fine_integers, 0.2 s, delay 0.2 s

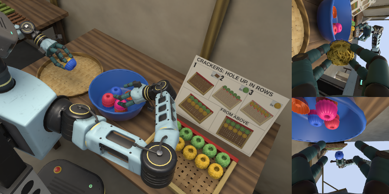R 347 -245 181, 9 82 -57, -99 13 3, 57, tips 19 -36 131, 19 36 131, -19 36 131, -19 -36 131. L 399 76 198, -9 -90 -42, -8 -41 91, 38, tips 19 26 130, 19 -28 130, -19 -27 131, -19 27 131. Base. Camera -223 -549 908, 62 22 -75, 40 -91 6
34713,-24544,18144,-15041,17477,8274,5667,1908,-3641,13115,1857,3645,13100,-1857,3624,13118,-1857,-3634,13111,39941,7582,19754,19953,-1432,-355,3790,1921,2639,13028,1857,-2771,13041,-1857,-2719,13077,-1857,2738,13067,0,0,0

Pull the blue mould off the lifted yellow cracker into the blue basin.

36088,-12964,21979,-13013,14370,10530,5771,1906,-3652,13113,1857,3759,13107,-1857,3658,13119,-1857,-3670,13113,37570,265,22500,16355,-709,-428,2291,1888,1885,12854,1857,-1566,12749,-1857,-1442,12777,-1857,1479,12773,-19,6,1
